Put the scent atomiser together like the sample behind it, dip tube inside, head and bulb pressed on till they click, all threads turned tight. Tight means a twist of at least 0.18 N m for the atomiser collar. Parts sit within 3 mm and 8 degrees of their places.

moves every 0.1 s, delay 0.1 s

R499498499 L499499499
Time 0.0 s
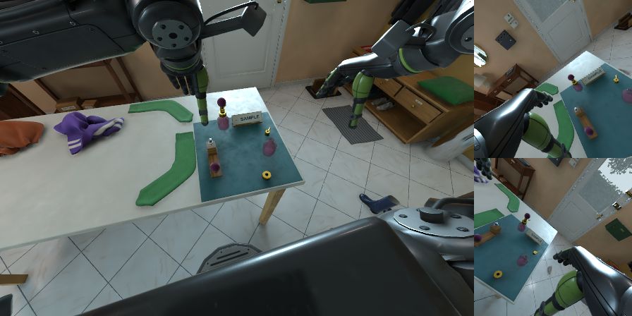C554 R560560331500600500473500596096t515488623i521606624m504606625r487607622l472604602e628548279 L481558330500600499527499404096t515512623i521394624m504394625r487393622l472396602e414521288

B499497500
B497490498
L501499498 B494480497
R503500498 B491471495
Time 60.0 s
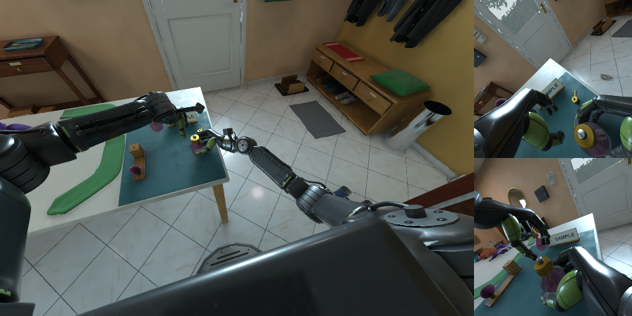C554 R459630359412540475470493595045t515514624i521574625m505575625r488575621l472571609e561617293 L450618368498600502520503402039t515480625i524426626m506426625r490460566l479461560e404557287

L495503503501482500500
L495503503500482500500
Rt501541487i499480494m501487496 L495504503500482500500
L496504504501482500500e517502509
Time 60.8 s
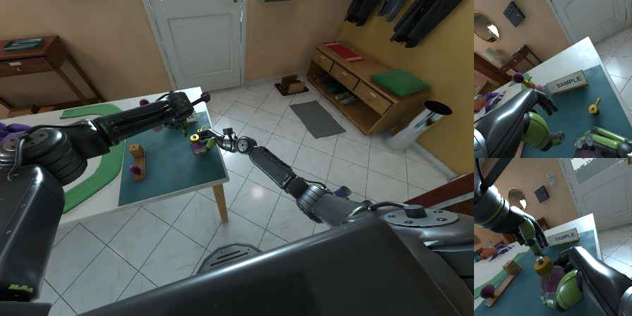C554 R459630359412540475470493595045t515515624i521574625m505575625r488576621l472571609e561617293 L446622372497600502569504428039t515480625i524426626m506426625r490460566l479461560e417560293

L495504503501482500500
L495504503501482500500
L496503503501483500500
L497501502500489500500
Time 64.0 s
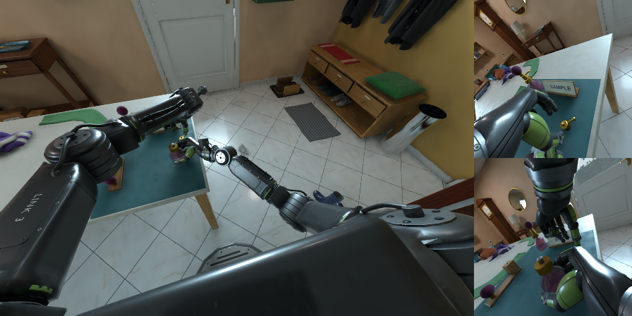C554 R440630348412540475470492595045t515515624i520574625m504576625r488576621l472571609e548620288 L443625374496600502591504459039t515480625i524426626m506426625r490460566l479461560e430564297

hold
R500499499500500500500 L499502499
L499505499500499500500
L499510499
L499514499
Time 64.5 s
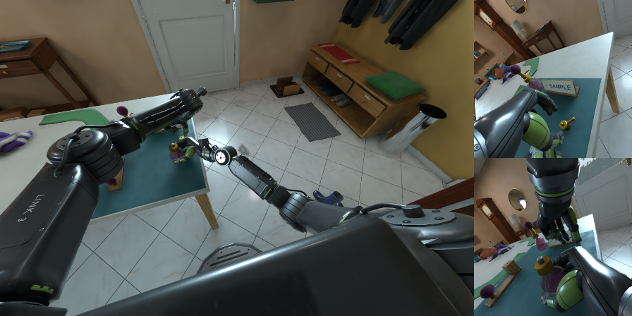C554 R440630348412540475470492595045t515515624i520574625m504575625r488576621l472571609e548620288 L443627374496600502591504459039t515480625i524426626m506426625r490460566l479461560e430565297

L499517499
L500519499
L500515499501500500500
L500510499
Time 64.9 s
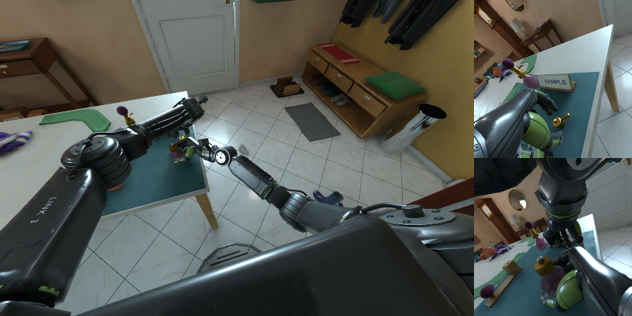C554 R440630348412540475470492595045t515515624i520574625m504575625r488576621l472571609e548620288 L442635374496600501591504459039t515480625i524426626m506426625r490460566l479461560e432569297

L500504499
hold
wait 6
Lt500487500i500513500m500511501
hold
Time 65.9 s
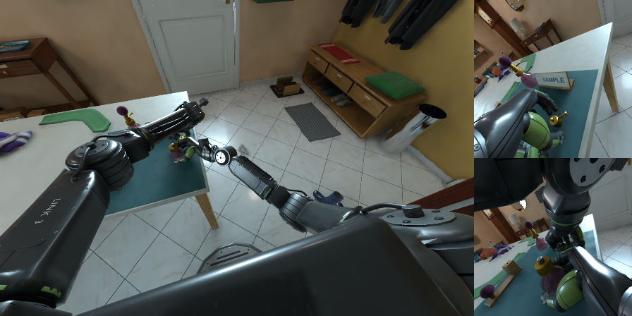C554 R440630348412540475470492595045t515515624i520574625m504576625r488576621l472571609e548620288 L442637374496600502591504459039t515480625i524426626m506426625r490460566l479461560e433570296

Lt500487500i500513500m500512500
Lt500495499i500506499m500507499
Lt500498499i500502499m500502499
Rt500543486i501478495m500486496 Lt501493497i499503498m500503498r500500498l500500499
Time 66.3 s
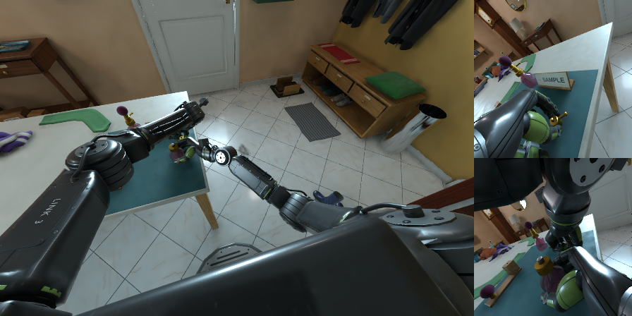C554 R440630348412540475470492595045t515515624i520574625m504576625r488576621l472571609e548620288 L442637374496600502591504459015t515469625i524440626m507438626r490460566l479461560e433570296

Lt501487496i499504498m499505497r500500497l501500497
Lt501487496i499505498m499506497
L500491498500503500500r500500497l501499497
Rt500541487i499480495 L500477497500509500500r500500497l501499497
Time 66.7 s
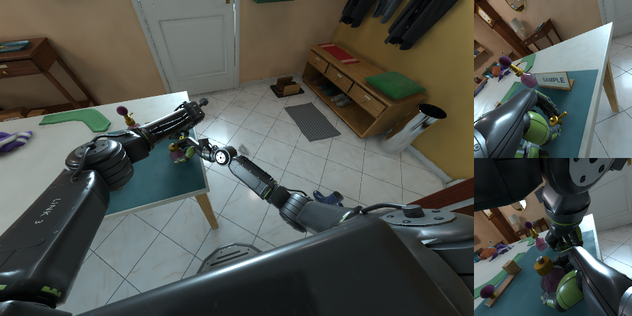C554 R440630348412540475470492595045t515515624i522574626m504576625r488576621l472571609e548620288 L442637374496600502591504460013t515468624i524440625m506438625r490460564l479461557e433570296

L500467495500514500500r500500497
Rt499540488m500487496 L501465491499516500500r500500497l500500498e468479494
Rt499536490i499482496m500488497r501495499 L501466487499518500500e466478491
Rt499537489i499482495 L501468482500518500500r500499497l500500498e465481488
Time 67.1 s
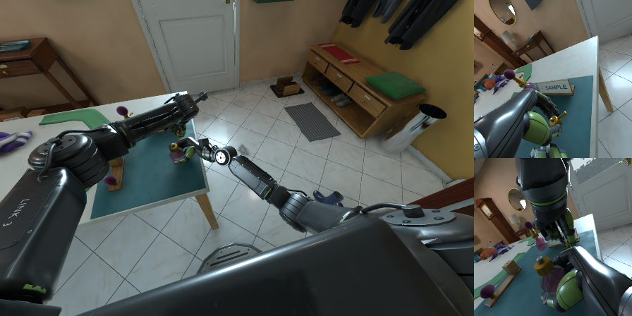C554 R440630348412540475470492595045t515515624i522574626m504576625r488576621l472571609e548620288 L443625373497600503582504443013t515467624i524441625m506438625r490460560l479460554e421564294

Rt500539488i499481495m500487496 L501473476500518500500
Rt500540488i499480495 L502478471499518500500
Rt501542486i499479494m500486496 L503481468499518500500i499505499r499499498l500499499
Rt501543486i499478494m500485496 L503483467499518499500
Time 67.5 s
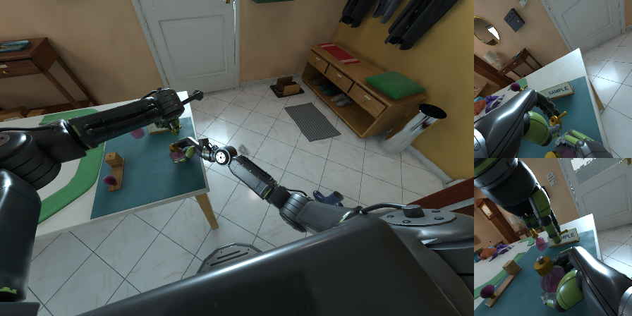C554 R440630348412540475470492595045t515515624i522574625m504576625r488576621l472571609e548620288 L443613363497600504563505423013t515467624i524441625m506438625r491459557l479460552e405557287

Rt501544485 L502485468499518499500
L502486471499516500500t500488497r500498499l500499499e476491479
L502489479499512500500e484491485
L502495490t500490497i499504498
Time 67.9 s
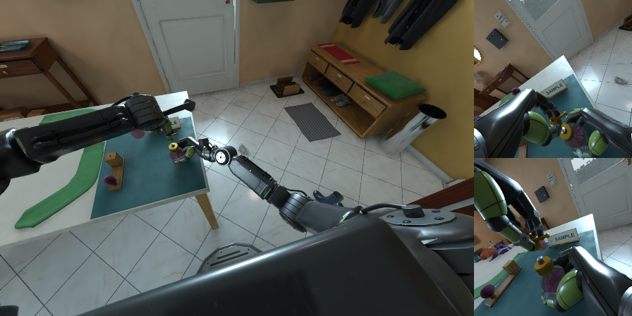C554 R440630348412540475470492595045t515515624i521574625m504576625r488576621l472571609e548620288 L443606350498600504541505409013t515467624i524441625m506438625r490458556l478459551e393553278

Rt500537489i499482495m501487496
Rt500533491i499483496m501488496r500496500
Rt500538489i499481495m501487496r500495499
Rt501543486i499478494m500485496r500494499
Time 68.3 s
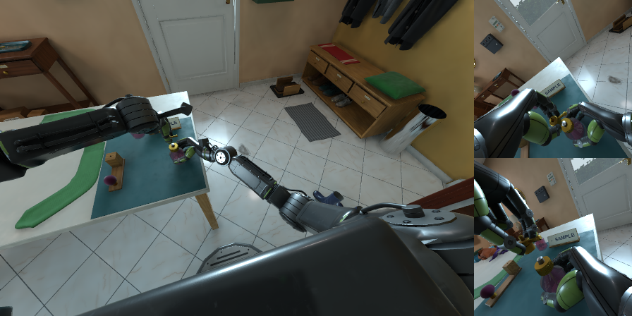C554 R440630348412540475470492595045t515515624i521574625m504576625r488576621l472571609e548620288 L444605347499600504536504407013t515467624i523441625m506438625r490457556l478458551e391552276

Rt502546484i500476494
Ri500476493m500484495 L501498500
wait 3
Rt502544485i499477494 L502506501
L503513502
